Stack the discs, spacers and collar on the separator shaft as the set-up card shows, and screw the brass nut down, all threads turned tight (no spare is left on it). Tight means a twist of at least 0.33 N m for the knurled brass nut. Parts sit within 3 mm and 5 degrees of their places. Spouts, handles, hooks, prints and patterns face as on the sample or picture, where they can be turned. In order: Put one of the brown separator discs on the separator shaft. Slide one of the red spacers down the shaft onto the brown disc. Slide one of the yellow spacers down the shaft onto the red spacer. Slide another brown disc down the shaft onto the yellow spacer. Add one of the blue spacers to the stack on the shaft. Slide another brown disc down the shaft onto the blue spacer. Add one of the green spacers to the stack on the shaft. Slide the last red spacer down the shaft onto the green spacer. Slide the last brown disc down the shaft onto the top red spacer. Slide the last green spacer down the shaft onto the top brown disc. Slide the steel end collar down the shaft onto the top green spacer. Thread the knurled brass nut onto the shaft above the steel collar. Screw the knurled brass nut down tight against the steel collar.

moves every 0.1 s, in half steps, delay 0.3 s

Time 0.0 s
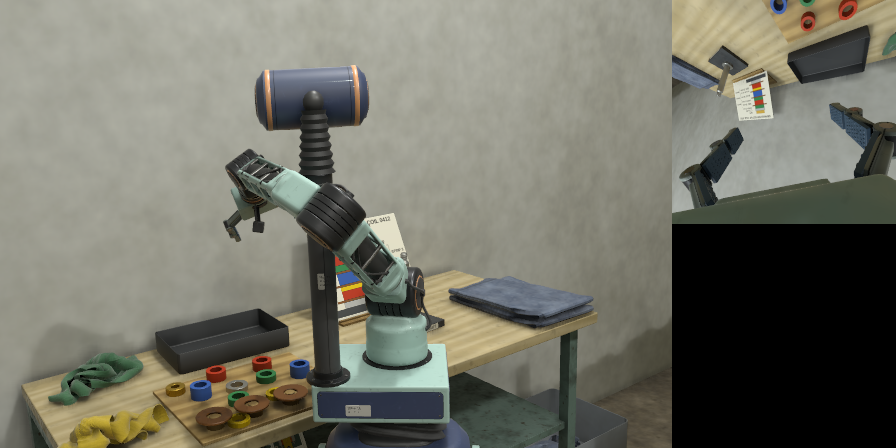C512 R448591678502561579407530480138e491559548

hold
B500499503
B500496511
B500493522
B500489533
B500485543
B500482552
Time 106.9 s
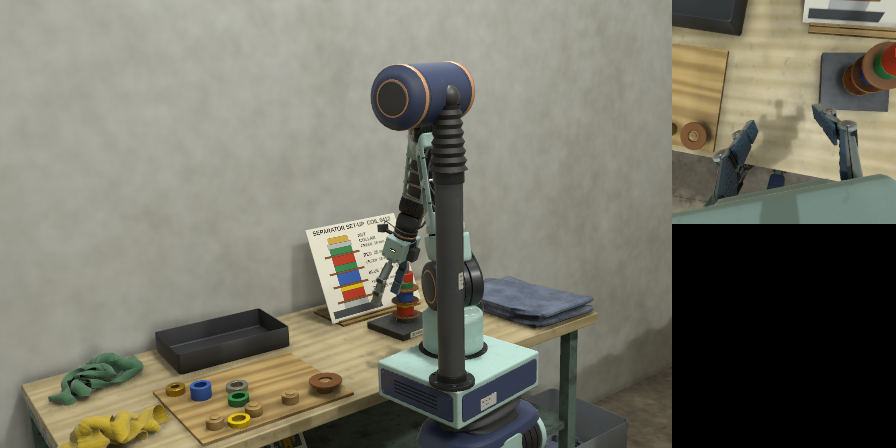C512 R521655728471594519553500585095e546530652

R436532414497478497500
R438532417497478497500
R436530416497476495500
R438530417497478495500
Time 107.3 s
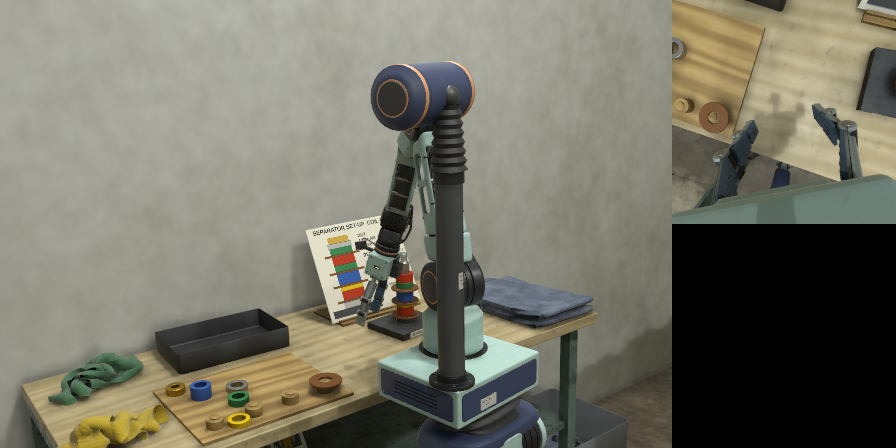C512 R508662709472595513539499592095e544528646

R438532417497478497500
R440536415497476497500
R442538418499476498500
R451538430499480498500
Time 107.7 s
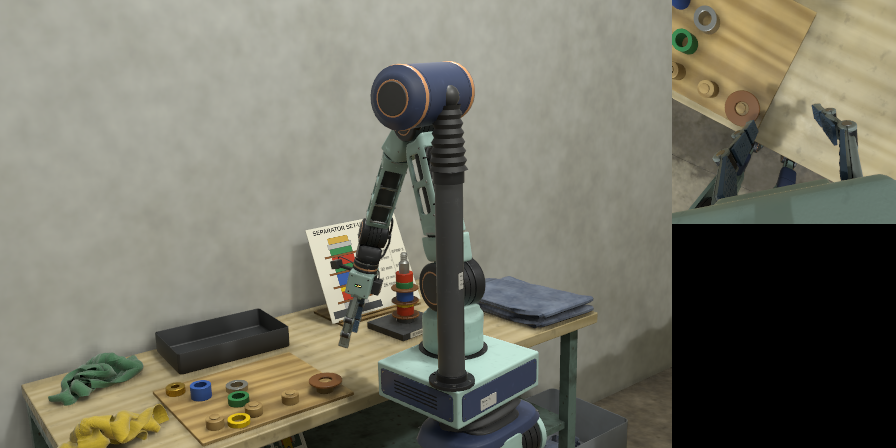C512 R494669690474596507523499597095e540528645

R464536451499484498500
R480526474498488499500
R492510490
hold
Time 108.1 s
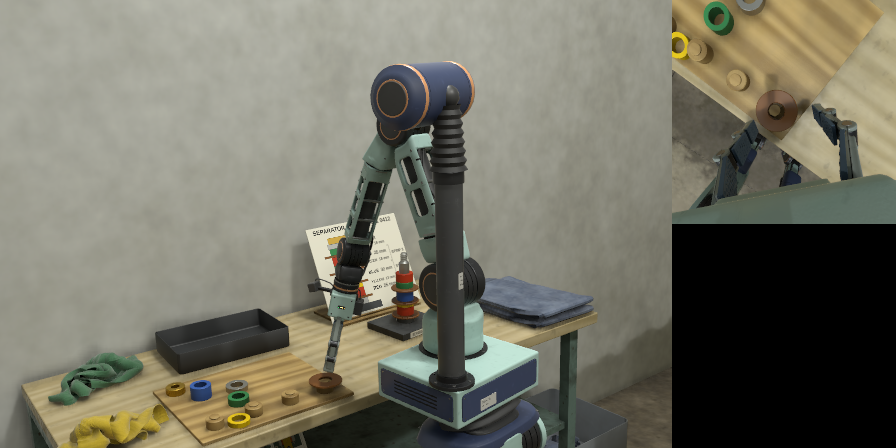C512 R483677674476597502506500600095e532531647

hold
R500500500500500500500
hold
hold
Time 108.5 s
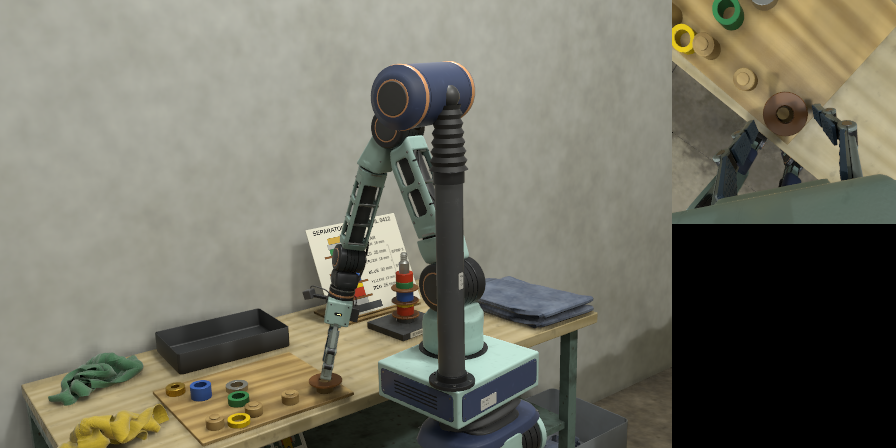C512 R481679672476597500503500600095e529532650

R498520501
R495540503
R493540502
R496526501
R498512499
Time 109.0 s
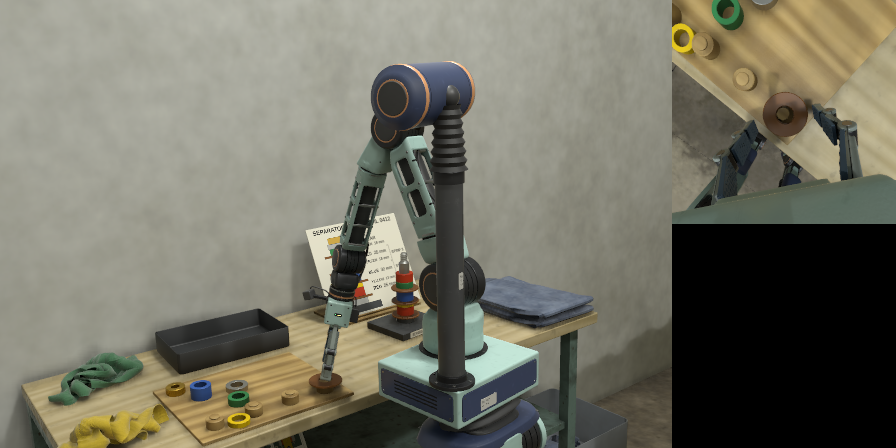C512 R481681672476597500503500600095e528533651

hold
hold
R500498500500500500479
hold
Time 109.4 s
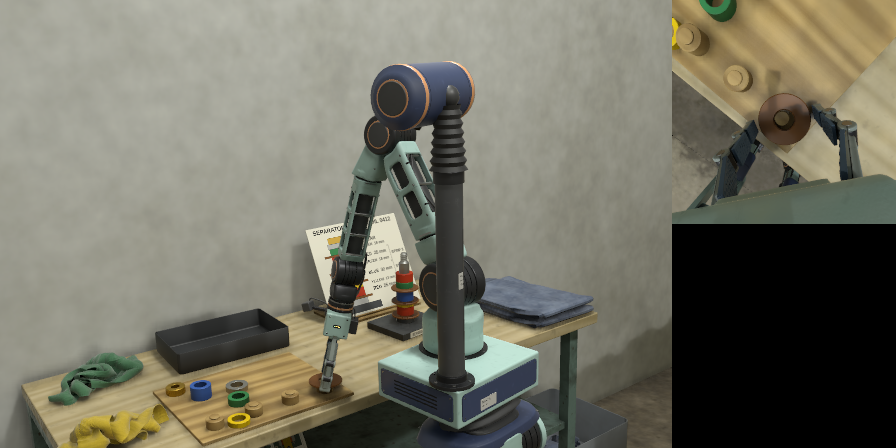C512 R480687672476597500503500600095e525537659

R500500500
hold
hold
hold
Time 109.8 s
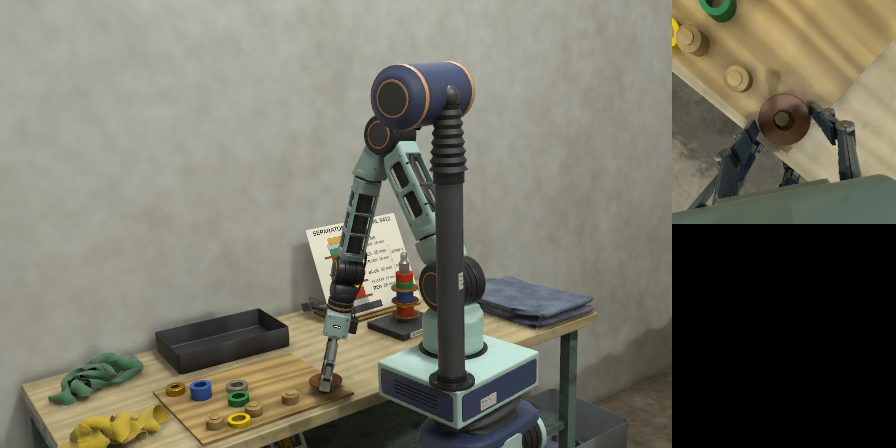C512 R480687672476597500503500600087e525537659

hold
R500502500500500500490
hold
hold
hold
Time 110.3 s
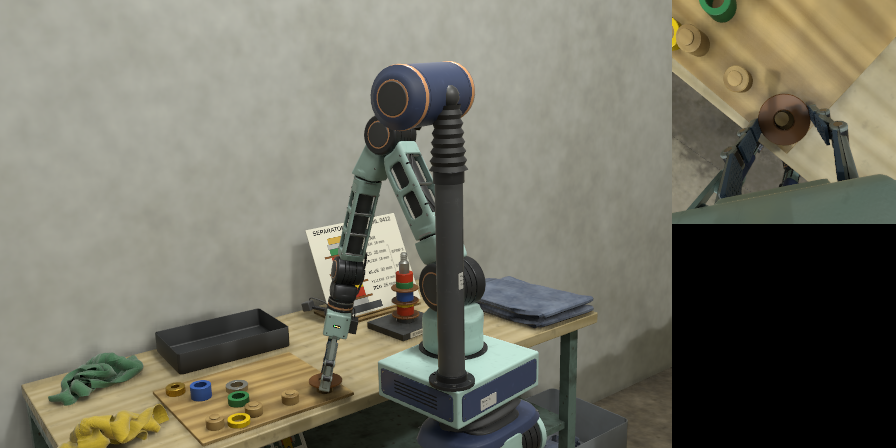C512 R480687672476597500503500600082e525537659

hold
R500482500
R503460505500502500500
R513438522500506500500e522466427
R523426544500510500500e534466428
R533426563500512500500e543474450
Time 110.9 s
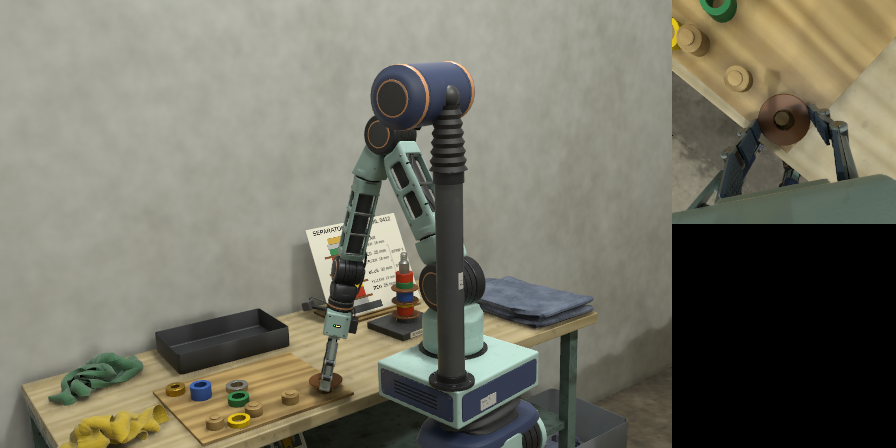C512 R480686672476597500503500600082e526536657

R541436576501512498500
R546442583501512498500
R547444585501514498500
R547448585501514498500
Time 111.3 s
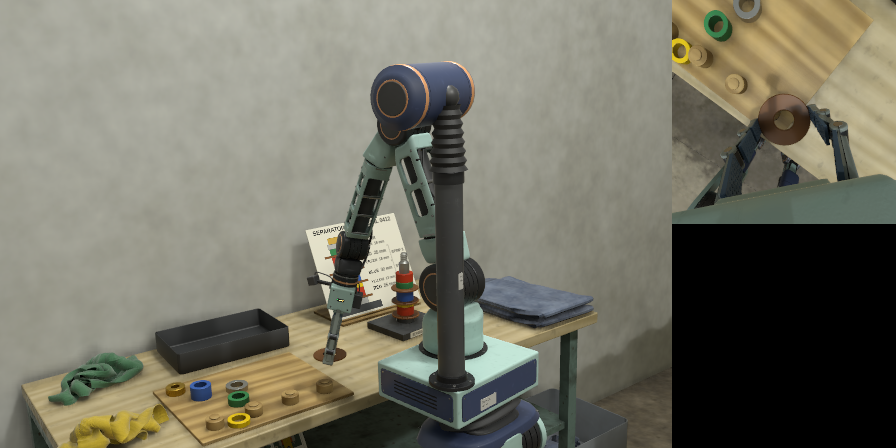C512 R484671680476597502509500600082e533529644

R547450587500514500500
R548450588502514501500
R549452586502512499500
R549454586501512498500
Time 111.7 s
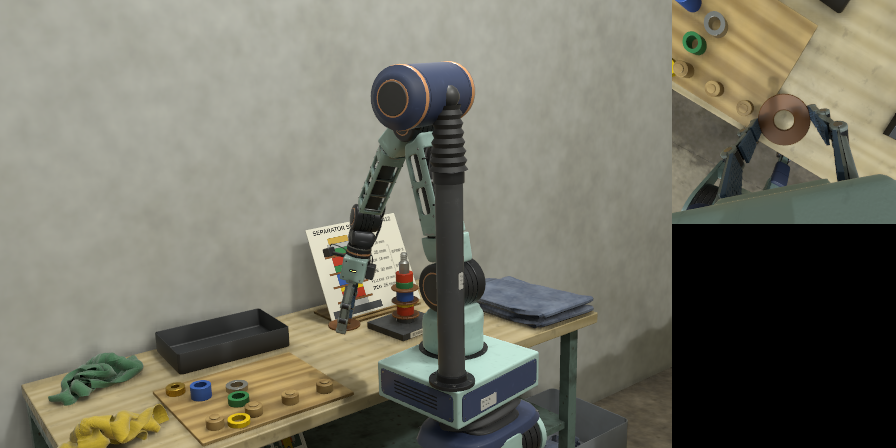C512 R494659699477597504519501598082e539528642

R550454588500514500500
R550456588502514501500
R551456587502514501500
R550456588502514499500
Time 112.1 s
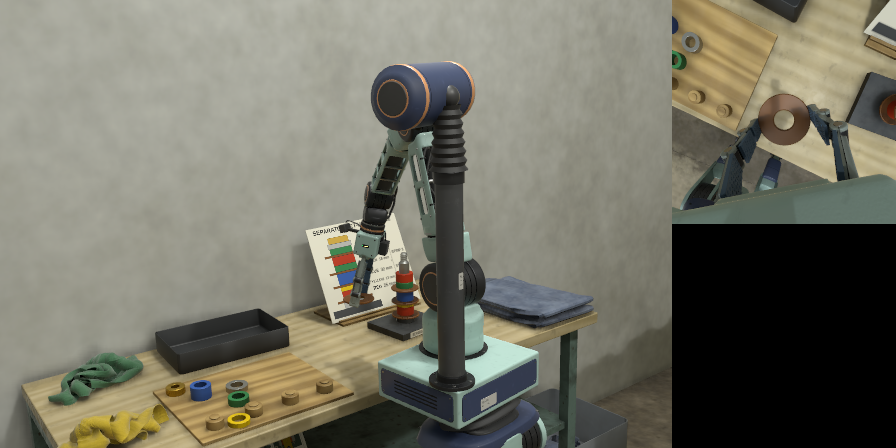C512 R505648718478597506528500596082e541528646

R552458591501514498500
R552460591500514500500
R552462591502514501500
R554468591502514501500
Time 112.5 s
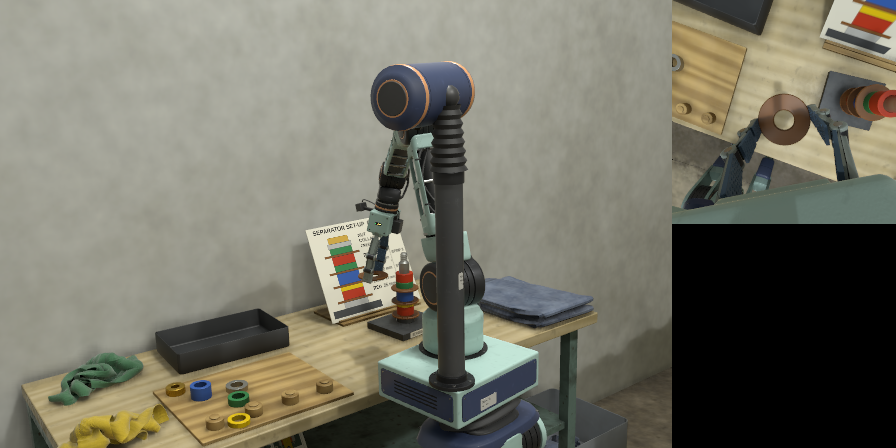C512 R516638738478597509538500593082e541531653

R553478593502516501500
R555494594502516501500
R552506589502516499500
R541516569504514499500
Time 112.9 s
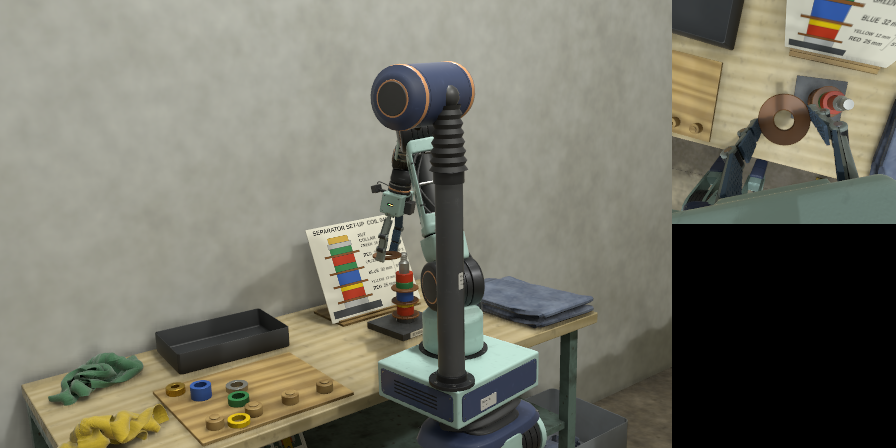C512 R527630758479597510547501588082e541537666

R527522547504510501500e500532537
R513514522502506501500e497518518
R502504507
hold
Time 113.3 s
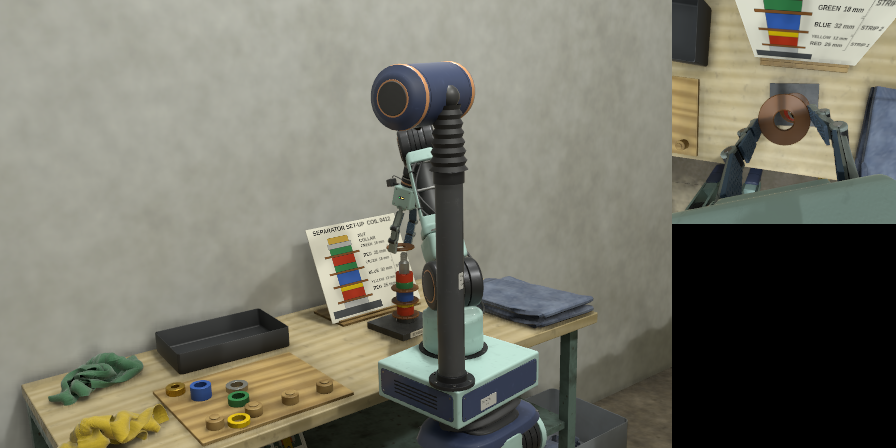C512 R538631776481597513557501582082e543547681

hold
R499512502
R499524504
R499532502
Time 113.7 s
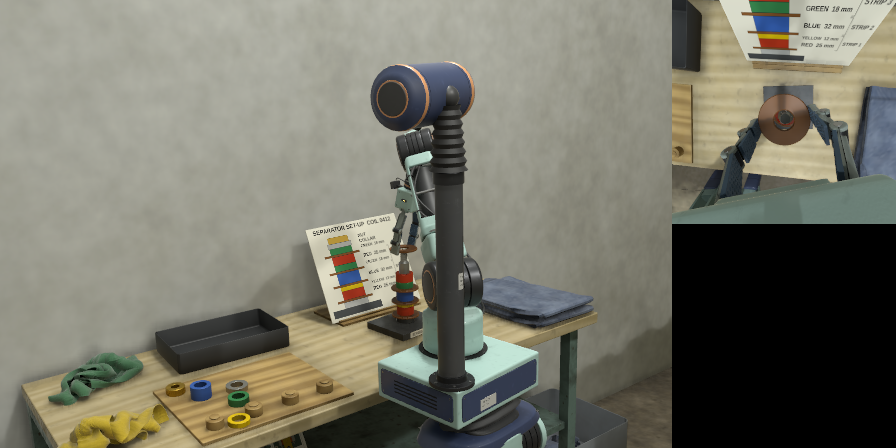C512 R539632779481597514559500581082e543550684

R500532500
R500532500
R500532500
R500538500
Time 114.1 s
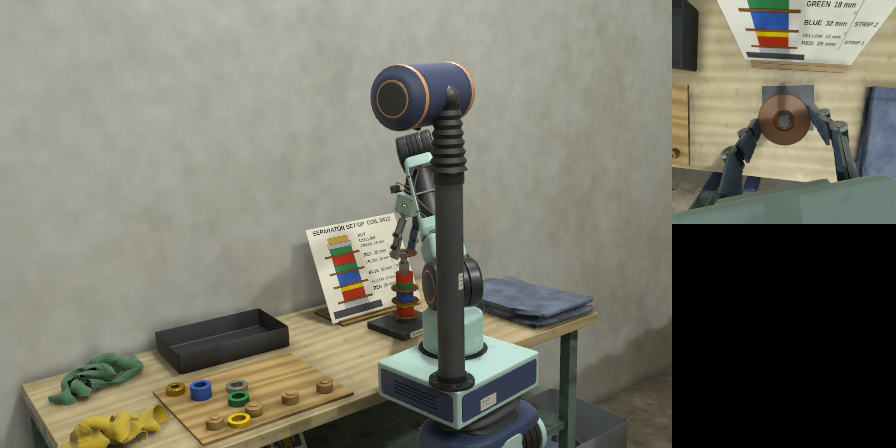C512 R539637780481597514559500581082e542551685

R500546500
R498542501
R498522501
R498508501
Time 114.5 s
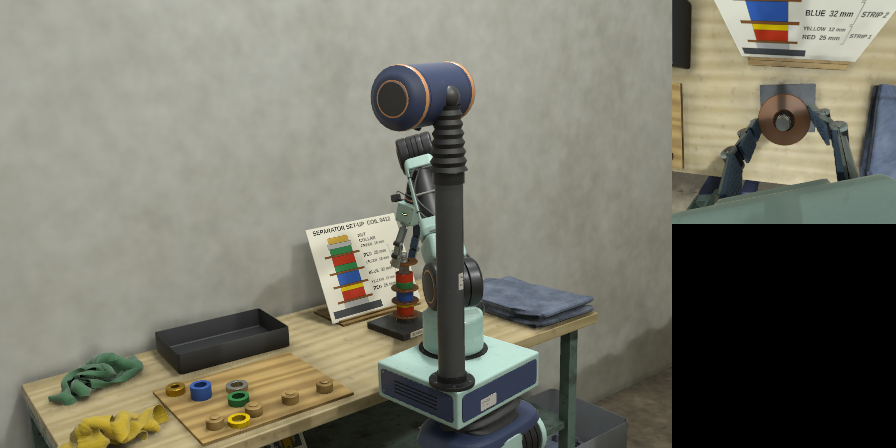C512 R540644780481597514559500581082e542552686

hold
hold
R500500500
hold
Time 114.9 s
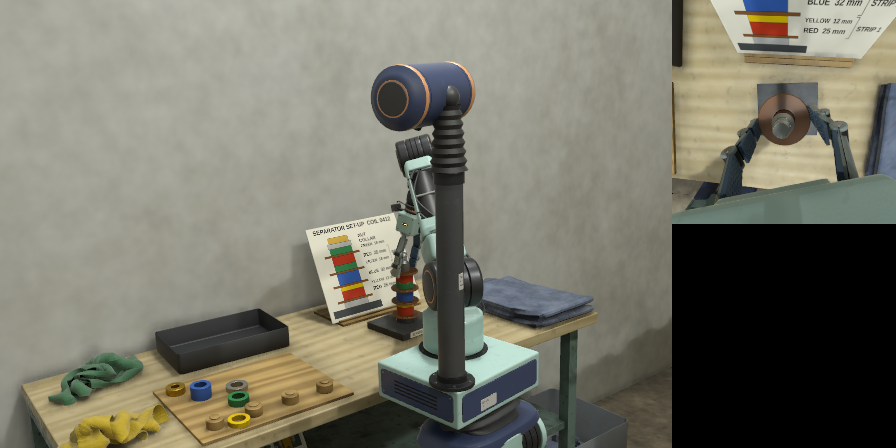C512 R540650780481597514559500581082e542554688

hold
hold
R499500502500500500515
R498502501
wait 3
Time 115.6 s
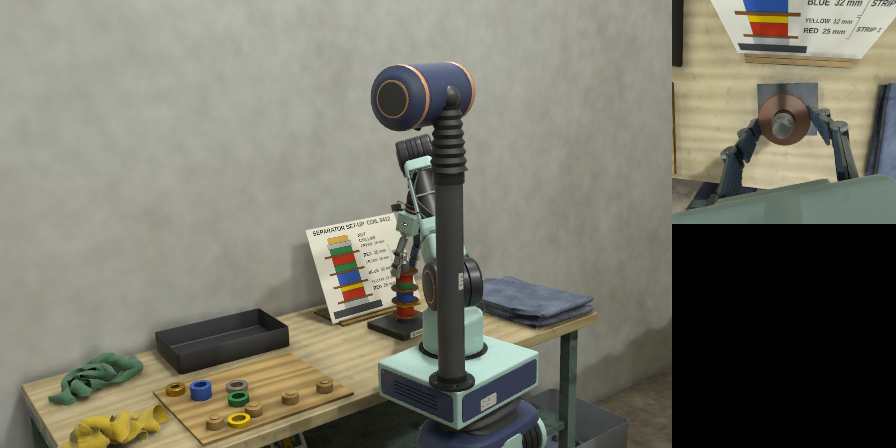C512 R540650780481597514559500581086e542554687

hold
R498492501
R490470506500498500500
R471458509502496501500
R434472507501494502500
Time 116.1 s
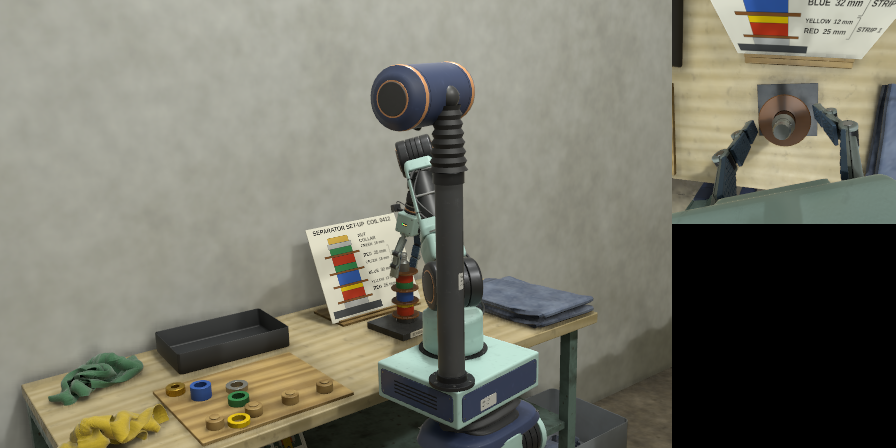C512 R539650780481597514559500581097e542554688

R408490494503492505500
R406506466503492503500
R415510439503494503500
R422514423
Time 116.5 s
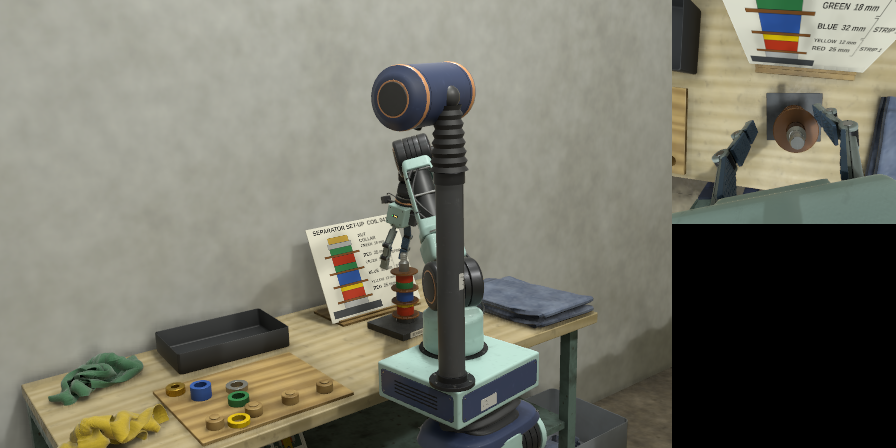C512 R529644781479597514556500583097e540553687

R429516418499498502500
R432518417499498502500
R435520414501496502500
R435520414
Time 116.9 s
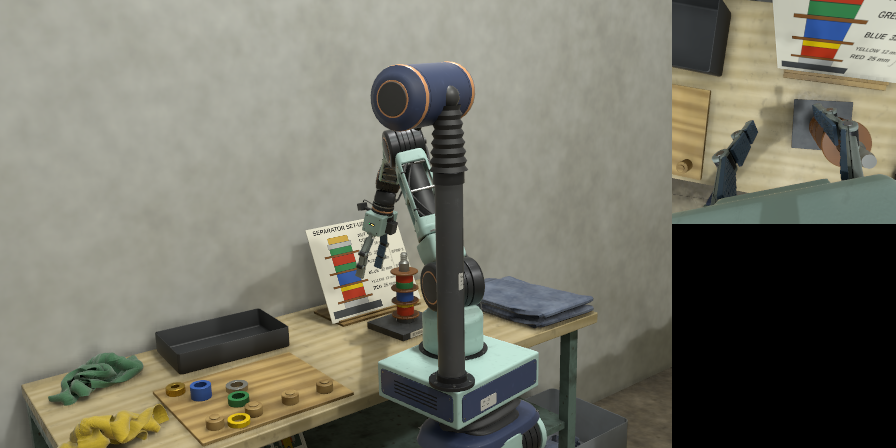C512 R511646767477596515553499585097e534546677

R434518416499498502500
R434520416499498502500e483482456
R436522414499498502500e484484458
R435522414499496502500e488486461
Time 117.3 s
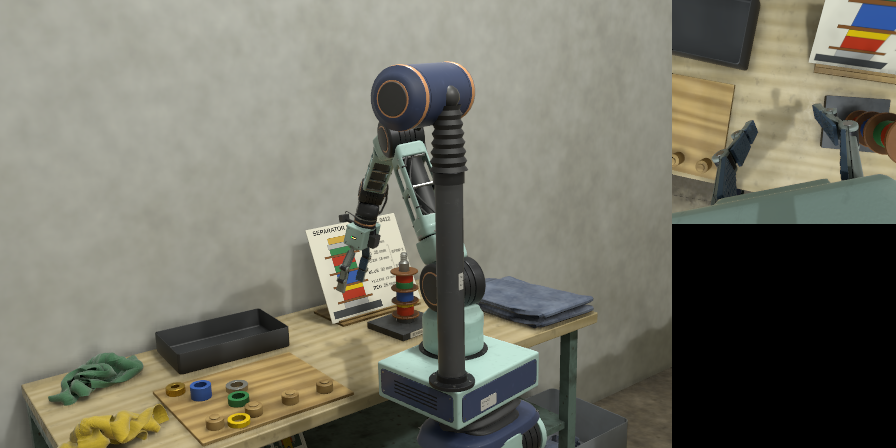C512 R497651748475595516552499585097e531539665

R432522415499496502466e487488463
R434522416499498502500e486492467
R436522416499498502500e486494469
R436524414499498502500e483496471
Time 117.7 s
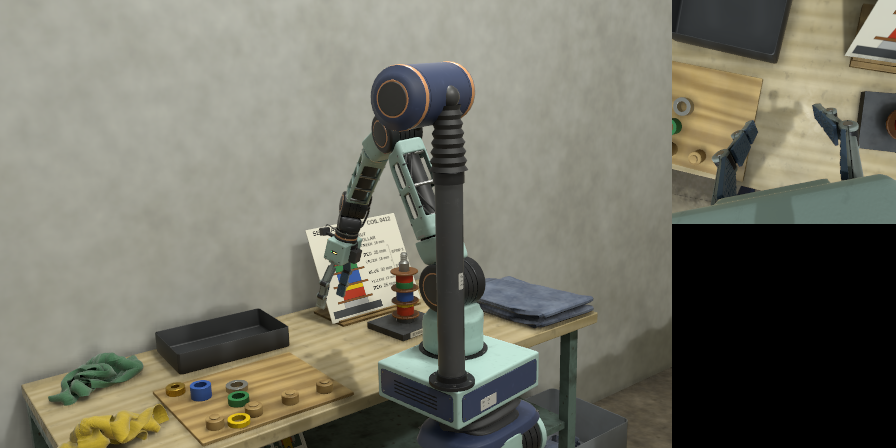C512 R482655729473595516550499586097e529535656

R436524414501498502500e479498471
R436522416501496502500e477498471
R436524414
R436526414499498502500
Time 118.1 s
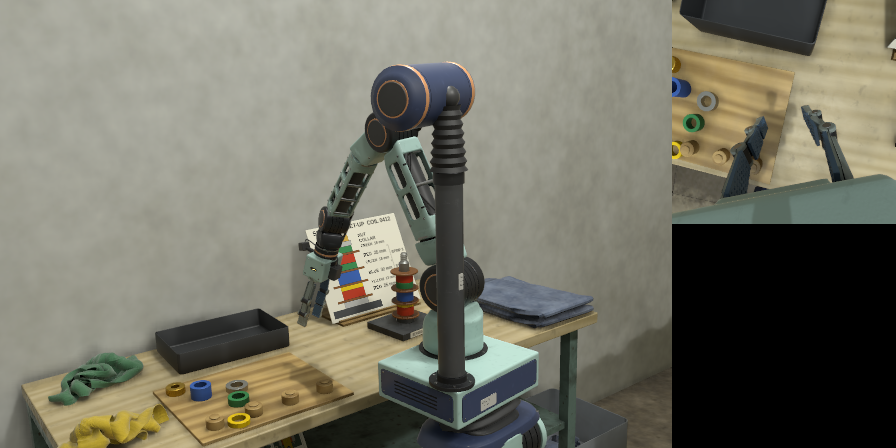C512 R468661710472595516549500587063e525533648

R436524416501498504500
R436524414
R436524414499498502500
R436526416499496502500
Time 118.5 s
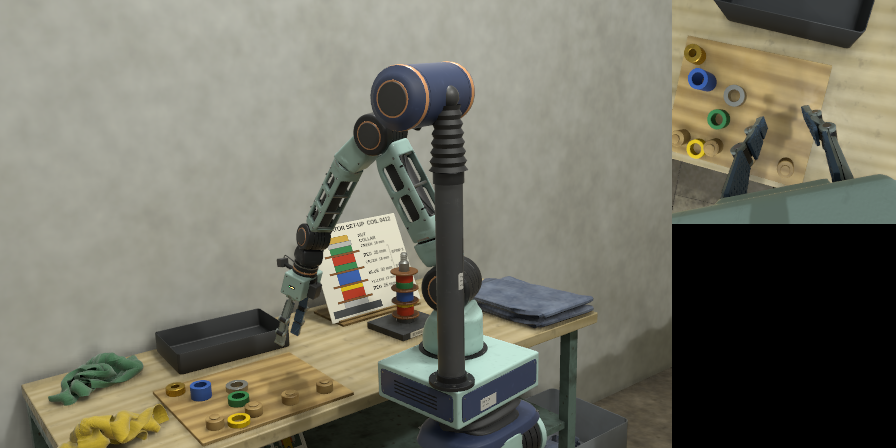C512 R455666691470594517548500588063e519534642

R438528417501496502500
R438530417
R442532426501498502500
R456532449
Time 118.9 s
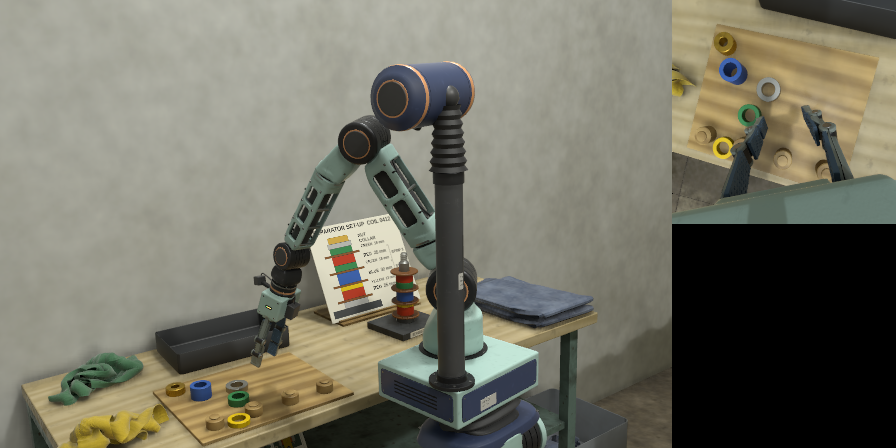C512 R441672672469594516546500589063e510536633

R473524470499498502500
R489512487
hold
hold
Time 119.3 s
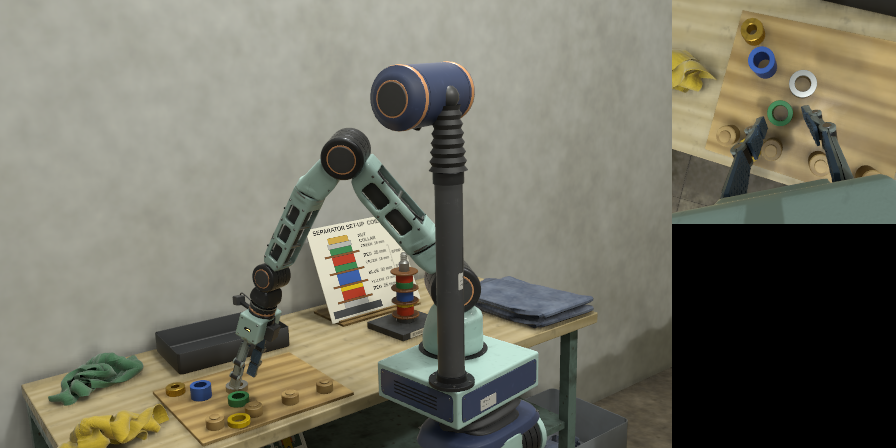C512 R430679658468593517545499589063e499542623

hold
R496514501
R491530502
R489538501
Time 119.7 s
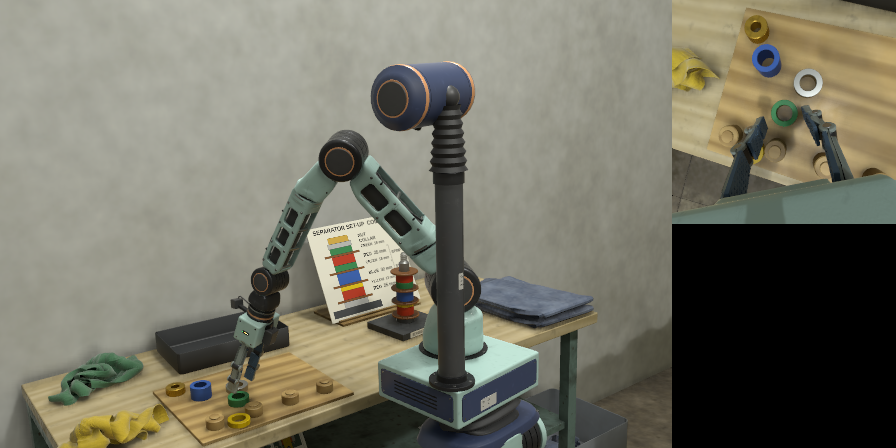C512 R430680657467593517545500589063e498543623

R493536504
R495526503
R498516501499500502500
R498508499
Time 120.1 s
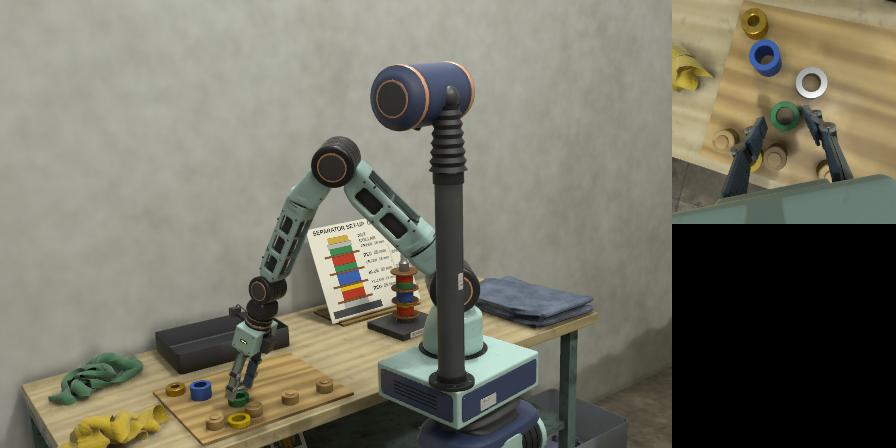C512 R428686657467593517545500590063e494546625

hold
hold
R500500500500500500479
hold
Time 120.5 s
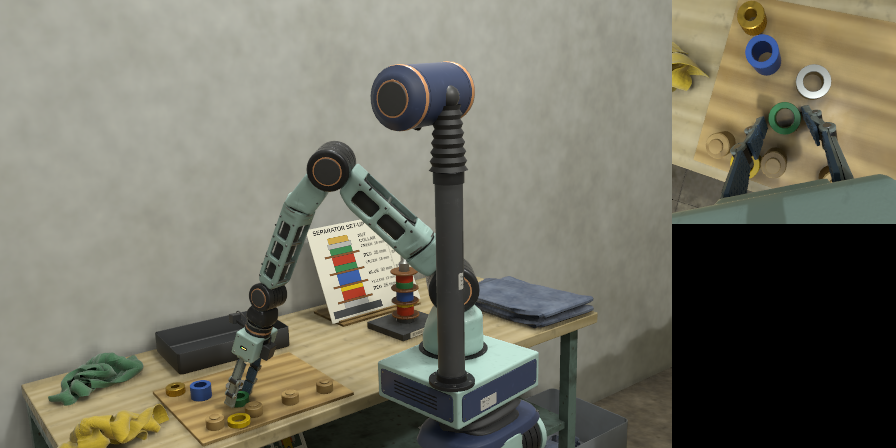C512 R427689658467593516545500589063e492549628

hold
hold
hold
hold
hold
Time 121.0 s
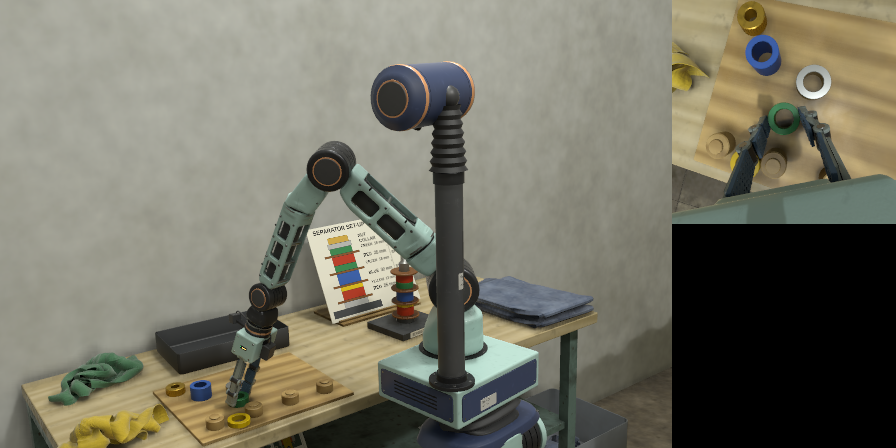C512 R427689658467593516545500589051e492549628

hold
R502480501
R505458504
R521440522500504500500
R538432542500506500500
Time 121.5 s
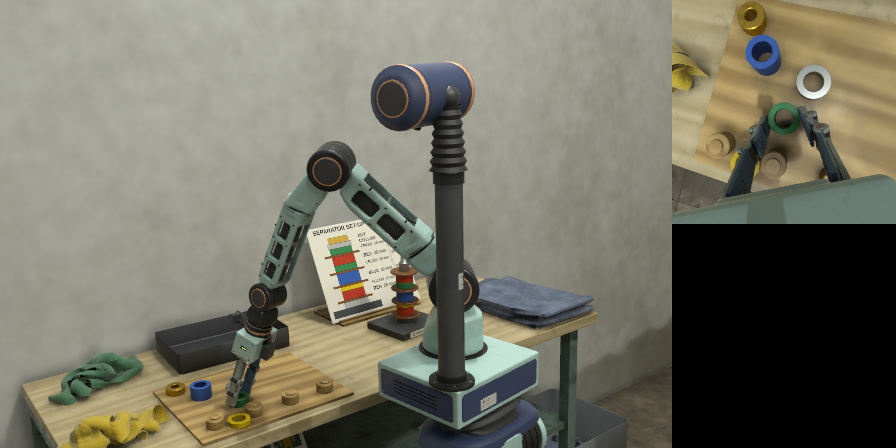C512 R427689658467593516545500589051e492549628

R554434558500508500500
R564444567501508498500
R569452573501508498500e557470520
R571456575501508498500e555474519
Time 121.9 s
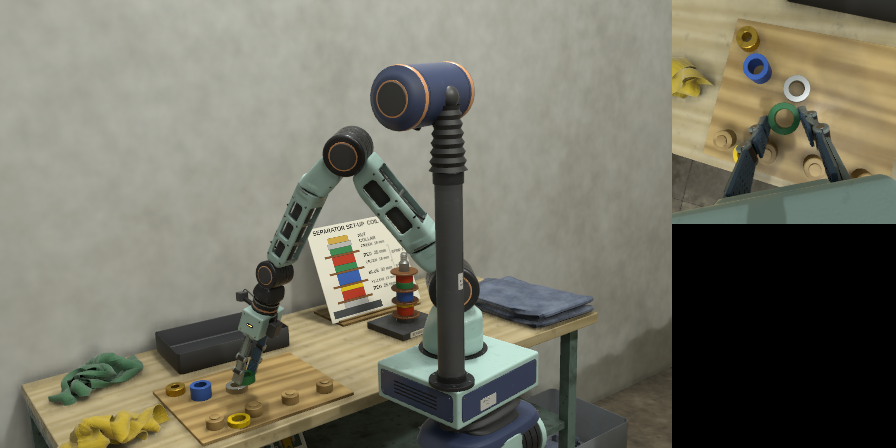C512 R433675664467593517547500588051e501541627

R571458575500508500500e554478521
R570460577500508500500
R572462578501508498500
R571462575501508498500
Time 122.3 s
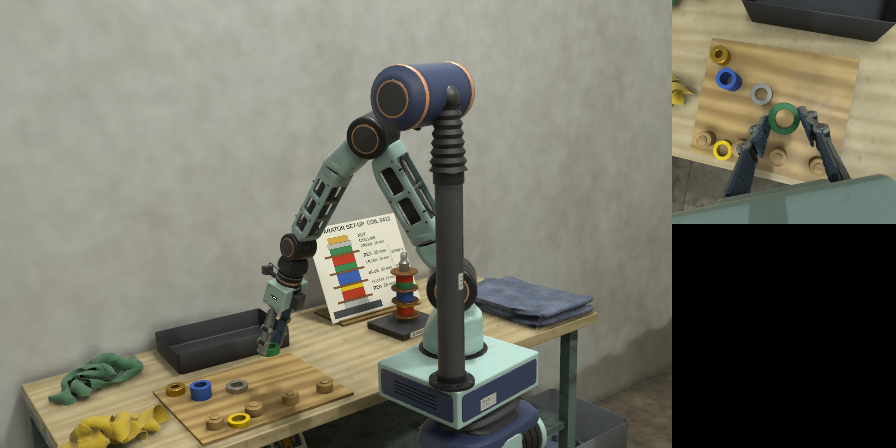C512 R448664680468593519552500585051e514534631

R571462575501508498500
R572464578500508500500
R574466578500508500500
R572466578501508498500
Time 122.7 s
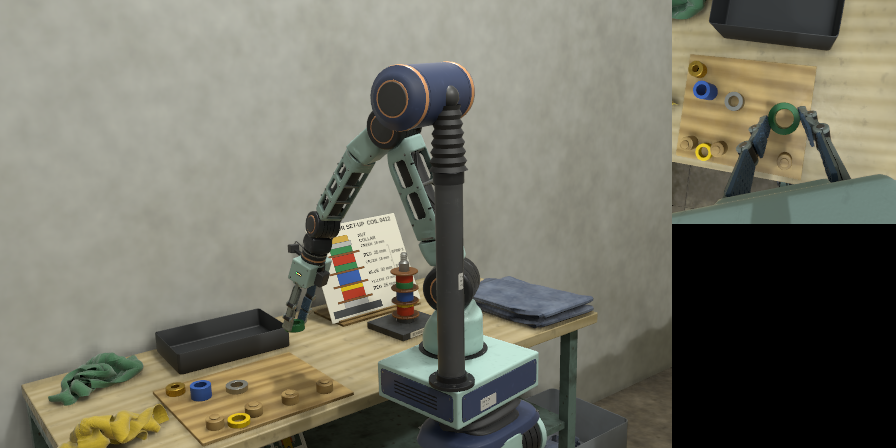C512 R463656697469593521557500582051e526530636

R572466578501508498500
R574466578501508498500
R574468576502508501500
R574468576502508501500
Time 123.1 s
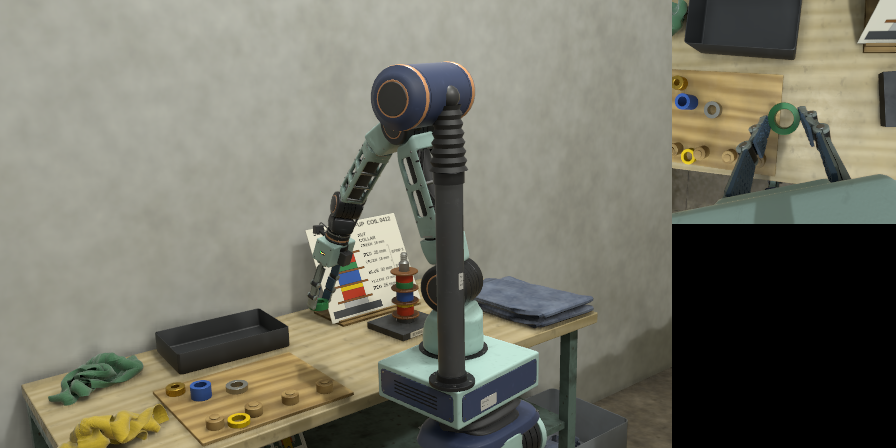C512 R479648715471593523562500579051e533528639

R574468578500508500500
R572466578500508500500
R574466578501508498500
R574468576501508498500e492514537
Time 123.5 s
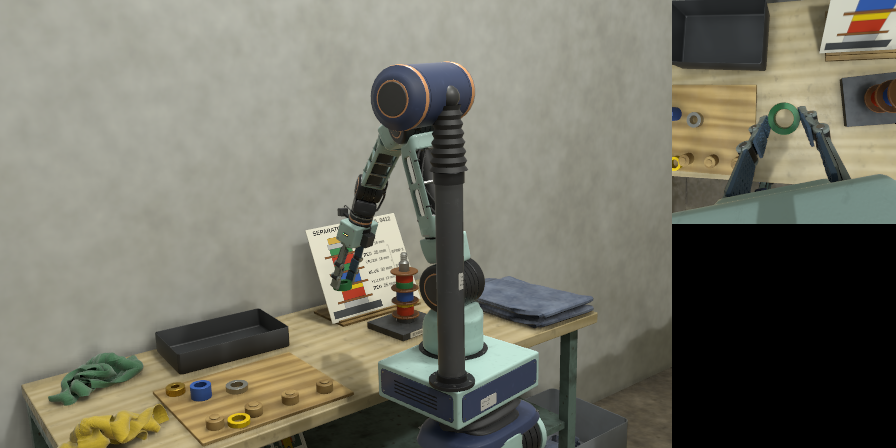C512 R495640732472593524566500575051e536529643

R574470578502508501500e493516542
R574472578502508501500
R576474577502508501500
R576478577502508499500
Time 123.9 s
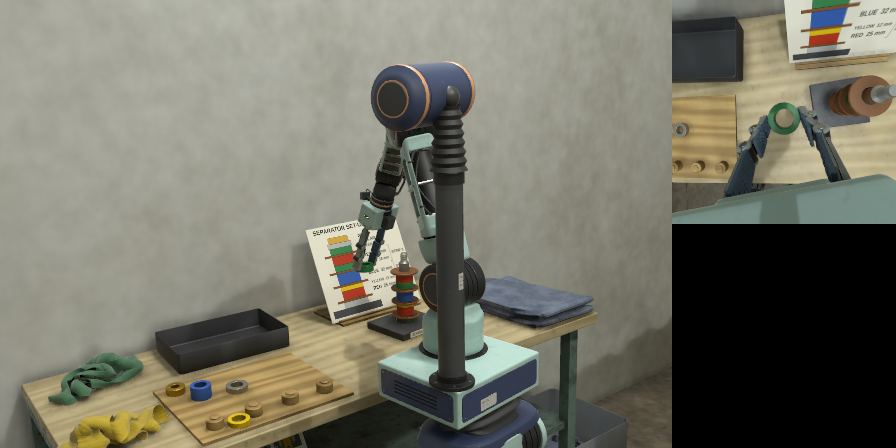C512 R511633749474593525570500571051e536531651

R578484579501508498500
R574490576500510500500
R560502560502510501500
R541508540502508499500
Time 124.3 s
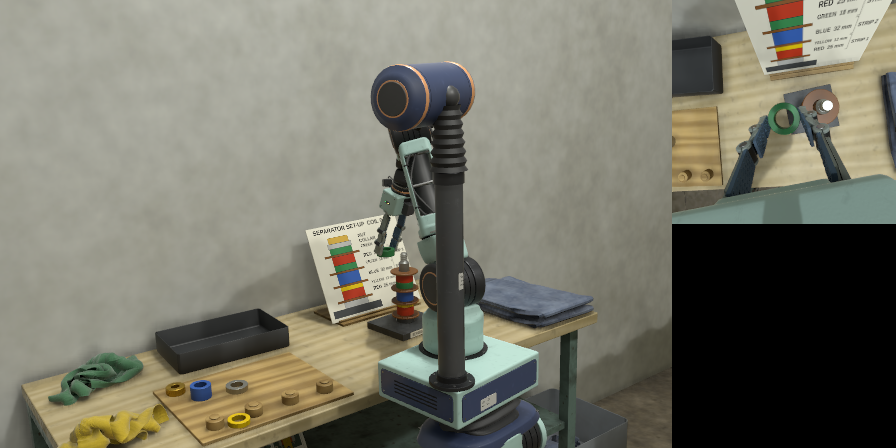C512 R528628767475593527574500567051e536536662

R518506519
hold
R500500500
hold
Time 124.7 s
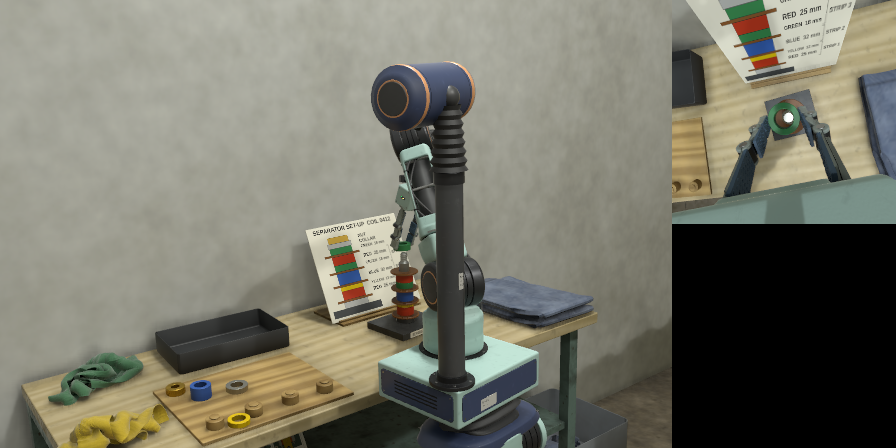C512 R539628778477593529578500563051e539542674

R500502500
R502512501
R504524499
R502530499
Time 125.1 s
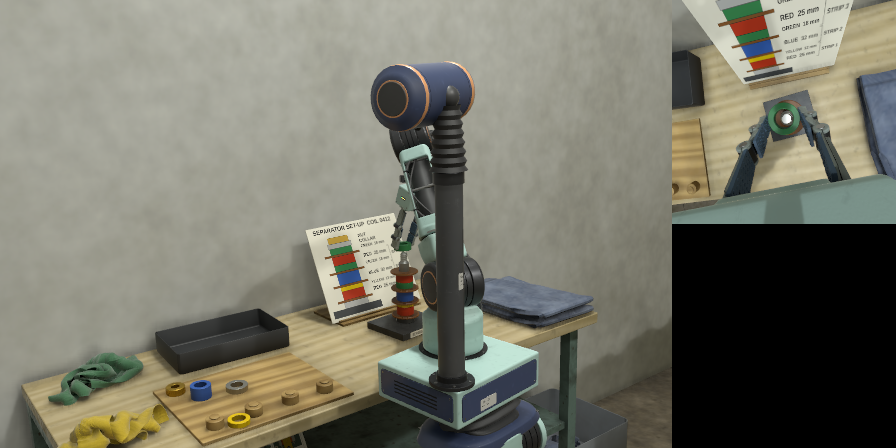C512 R540628779477593529578500562051e539543675

R500530500
R498532499
R500532500
R500536500e493510511
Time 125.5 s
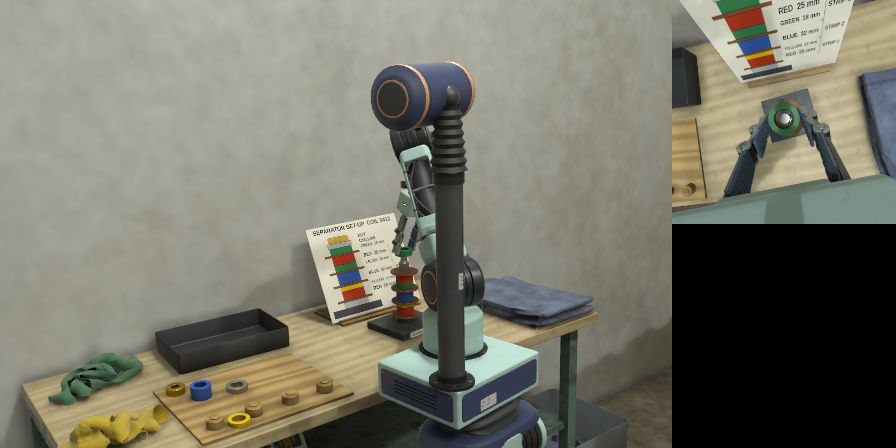C512 R540633779477593529578500562051e539544676

R500538500e492512512
R498534499
R500522500
hold
